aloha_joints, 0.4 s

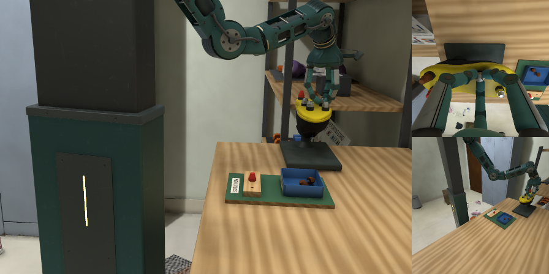R joints 54 30 81 23 -76 145, 427 -397 1006, 3 -4 -100, -96 29 -4, 11, tips 0 -15 152, 11 7 152, -12 7 153. Torso joints 814. Base. Camera -832 -431 1207, 93 28 -25, 29 -96 1
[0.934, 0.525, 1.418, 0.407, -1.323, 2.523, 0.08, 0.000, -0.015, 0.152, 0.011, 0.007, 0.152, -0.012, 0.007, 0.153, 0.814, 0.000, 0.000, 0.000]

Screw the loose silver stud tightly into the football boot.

[0.873, 0.489, 1.480, 0.112, -1.226, 2.982, 0.00, 0.000, -0.004, 0.147, 0.000, 0.000, 0.145, 0.003, -0.002, 0.144, 0.814, 0.000, 0.000, 0.000]
